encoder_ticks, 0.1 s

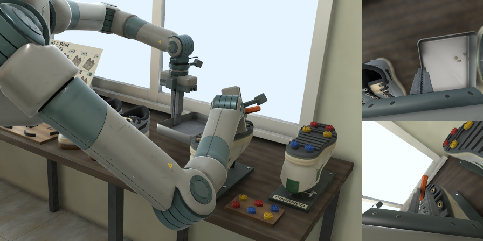R joints 46 12 -57 95 -140 38 -104, 690 188 220, 49 81 -31, 14 -43 -89, 16. L joints 78 62 -91 115 -100 82 -91, 519 357 134, -1 -1 -100, 58 -81 0, 2. Torso joints 761. Base. Camera 198 -1018 637, 23 91 -33, 97 -22 6
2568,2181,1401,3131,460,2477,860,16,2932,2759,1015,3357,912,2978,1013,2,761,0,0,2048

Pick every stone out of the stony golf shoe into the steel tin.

2572,2184,1405,3141,460,2486,865,0,2931,2761,1016,3374,905,2977,1034,0,762,0,0,2048
